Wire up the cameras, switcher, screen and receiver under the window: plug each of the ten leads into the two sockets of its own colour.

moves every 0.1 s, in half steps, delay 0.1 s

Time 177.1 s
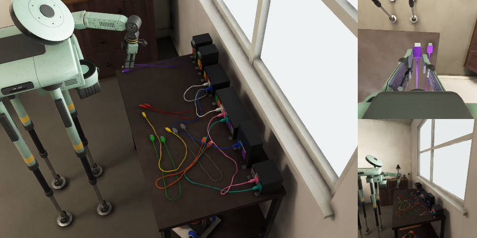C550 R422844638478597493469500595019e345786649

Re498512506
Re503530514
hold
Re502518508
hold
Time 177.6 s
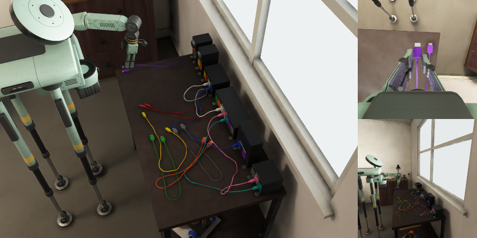C550 R422844638478597493469500595019e346789651

hold
B502500500
B511498500
B523494500
B531492500
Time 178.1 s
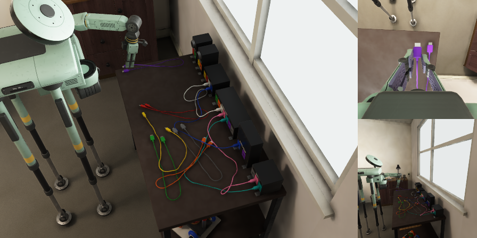C550 R423844638478597493469500595019e347791652

B528493500
hold
hold
hold
R500500500500500498500
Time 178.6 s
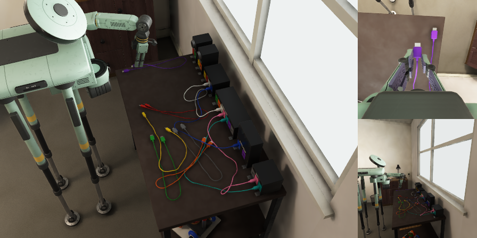C550 R434844639478597493469500595019e358791653

hold
hold
R513500483
R531500463
R552500436500506500500
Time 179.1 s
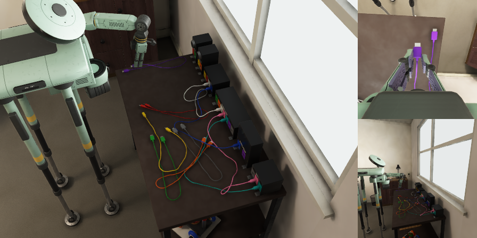C550 R435844638479597493469500595019e358791653

R569502413500512500500
R578502397500526500500
R576500395500540500500
R574500395498552498500
R570500399498558498500
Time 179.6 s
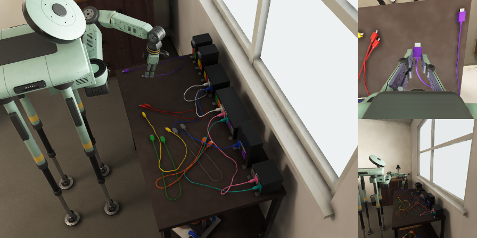C550 R452845615477597498487499599019e386784657

R568500399498564498500
R562500404498564498500
R560502404498564498500
R562502404500564498500
R560500404500562500500
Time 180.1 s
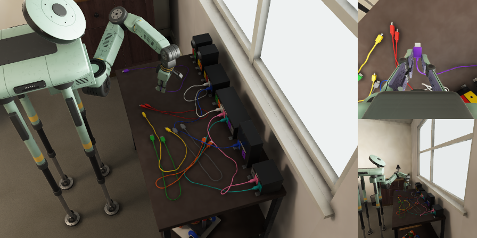C550 R470845589480597510543500590019e423783650

R558500404498564500500
R554500406498564498500
R556502406498566498500
R555500410500564498500
R555500412500564498500
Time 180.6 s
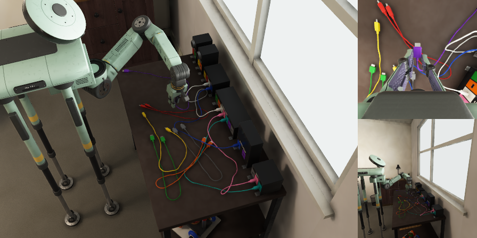C550 R485845563488597519586500551019e451785632

R555502412498564498500
R555502412498564500500
R553500418500564500500
R553500418500564498500
R553500420498564498500
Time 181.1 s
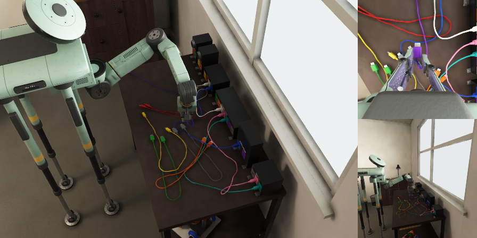C550 R500845540500597523600501495019e468789611

R553502422498564498500
R555502426498564498500
R557500428498564498500
R557500428498564498500
R559500428500564498500
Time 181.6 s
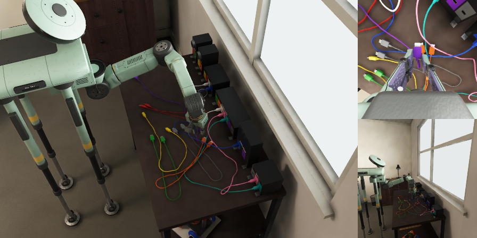C550 R514845519513598518580500440019e475792593

R561502430500562498500
R565502427498560498500
R573506423498548498500
R581510423498536498500
R586520439500522498500
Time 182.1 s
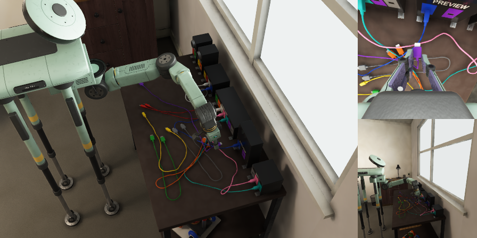C550 R531846499520598508538500407019e478797574

R581530461
R559530486
R538524503498500498500
R520512509
R508504506
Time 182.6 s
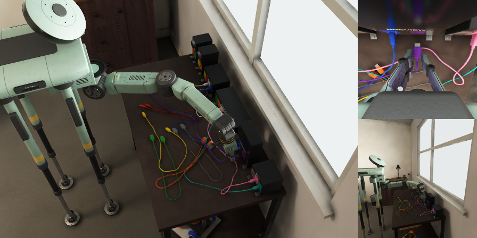C550 R548852489521598506528500404019e478803555

hold
hold
hold
R502500502500500502500
R506498504498500506500
R510498504498500510500
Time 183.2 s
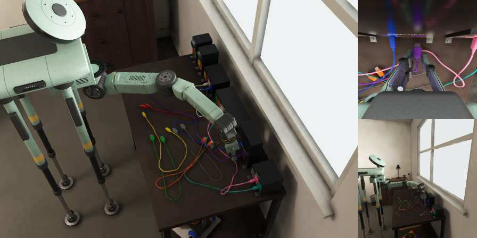C550 R549853490521598506528500404019e478803555

R512498504498500510500
R510500500498500506500
R510500504
R510500504
R512498504
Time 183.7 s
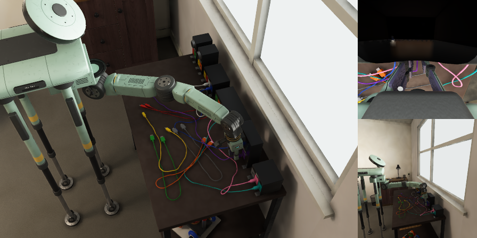C550 R552852491514599504528500404019e476804548

R512500504
R512500504
R516500505502500496500
R520502505502500492500
R502500500500500496500
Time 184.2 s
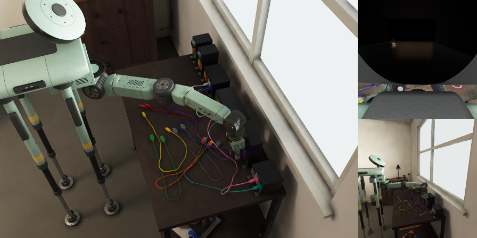C550 R553852491512599505528501404019e475805544

hold
hold
hold
hold
hold
R500498500500500494500
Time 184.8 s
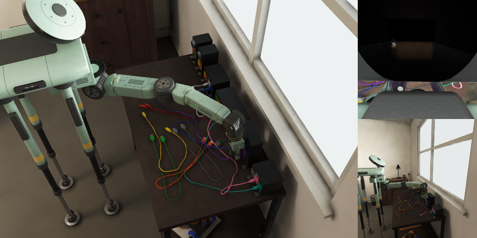C550 R553852491513599505528501404019e476804546

R496498498500502494500
hold
hold
hold
hold
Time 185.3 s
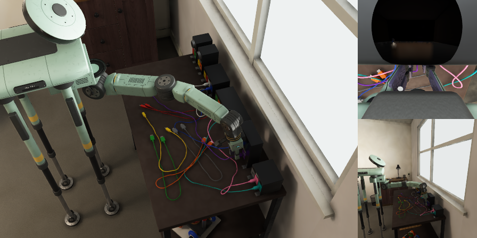C550 R552852491516599504527500404019e477804550

hold
R498500498
hold
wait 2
R506498502
R510494502
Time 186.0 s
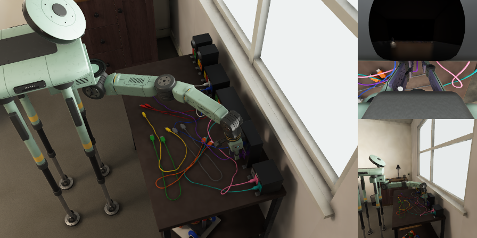C550 R552852491516599504527500404019e477804549

R512496504500500498500
R514498503500500494500
R516498505500500490500
R520500507502502488500
R524498505502500494500
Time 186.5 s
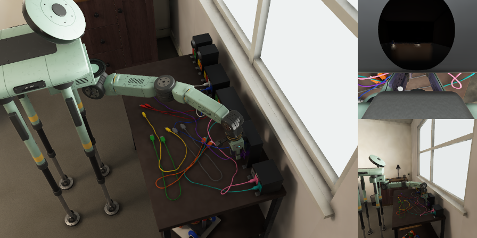C550 R553852491517598504527499404019e476804548

R524498505504496500500
R522500505502500494500
R520502507499504486500
hold
R520502505500500492500
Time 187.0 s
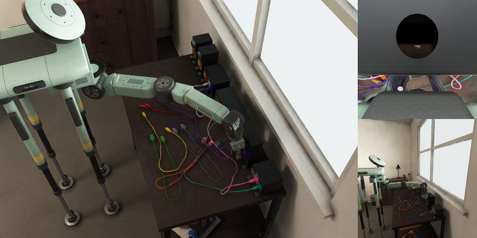C550 R554851491517598504527499404019e476804546

R520502505502498494500
hold
hold
R520502507498502488500
R520504509495504486500
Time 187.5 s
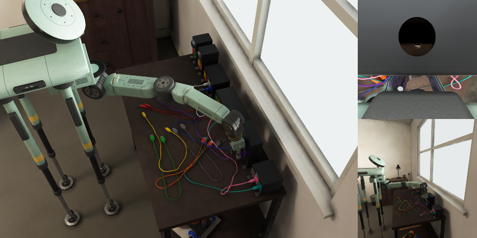C550 R554851491517598504527500404019e476804546

R520502507498500492500
R520502505500496498500
hold
R518504507500500492500
hold
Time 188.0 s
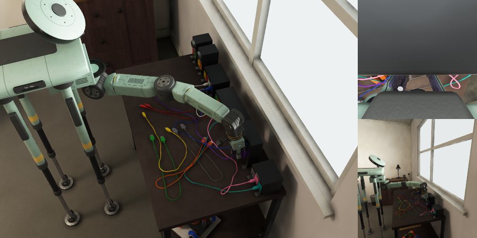C550 R554851491517598503528498404019e476804548

hold
hold
R522504507500498496500
R526504507500494496500
R526504507498498490500
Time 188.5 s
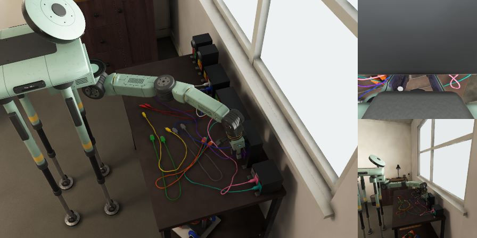C550 R554851491517599503528498404019e476804548

R522506509495504484500
R522506509495502486500
R524506507498500492500
R524506507500498494500
hold
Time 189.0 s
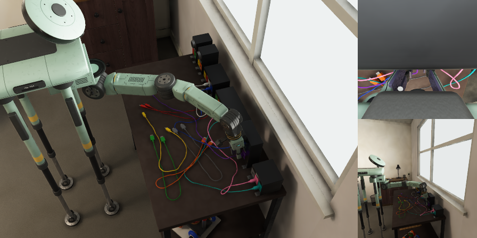C550 R554851491519598502528497404019e477803551

hold
R524508509500502488500
R526508511501506484500
R528508509506502490500
R530506507508496500500
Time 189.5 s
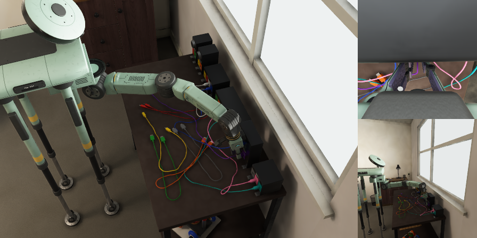C550 R554851491522597503526497403019e477803553

R530506509504496498500
R528506511498500490500
R526506511
R526506511498502488500
hold
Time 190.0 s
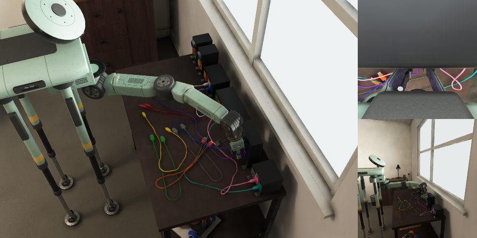C550 R554851491520598505526500404019e476803548

hold
R532506509502496496500
R536506507506490498500
R536506507506492492500
R532508511499500482500
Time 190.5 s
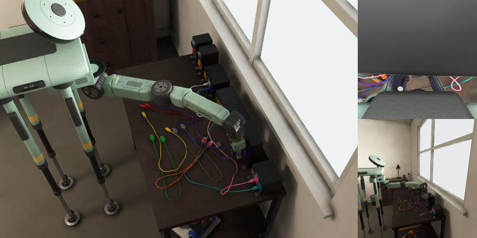C550 R554851491516598509530504405019e474804541

R531508513495508478500
R531508513495506482500
R532508509500498490500
R532506509502496494500
hold
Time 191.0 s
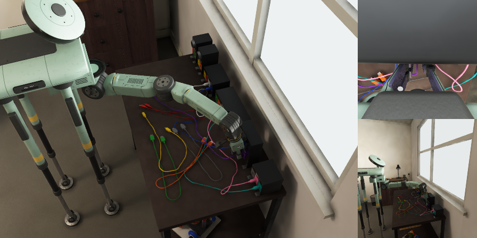C550 R554851491521597508528502404019e476803548

hold
R532508511499504482500
R535510513501508476500
R537510513503504484500
R540508508506496498500
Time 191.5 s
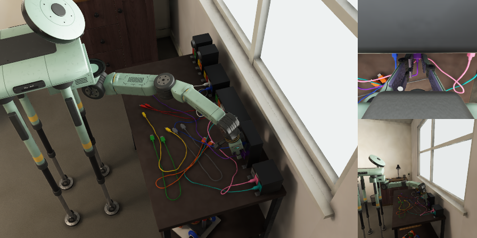C550 R554851491526596509526502403019e477803550

R540506508508492502500
R538508509502498492500
R535508513497504484500
R533508513495506484500
hold
